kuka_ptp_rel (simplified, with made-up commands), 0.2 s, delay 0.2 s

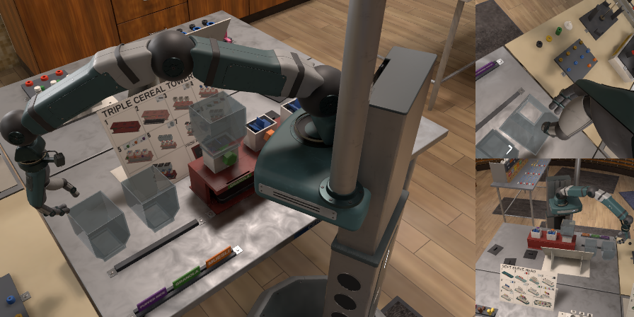R joints -40 61 54 63 -33, 555 391 1015, -17 -56 -81, 24 77 -59, 28, tips 15 25 124, 21 69 125, 4 68 125. Torso joints 763. Base. Camera -217 823 1811, 40 -63 -66, -86 -51 -4

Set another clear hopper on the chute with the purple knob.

PTP_REL {A1 0.00, A2 0.28, A3 -0.28, A4 0.01, A5 0.00}
GRIP(28.3)
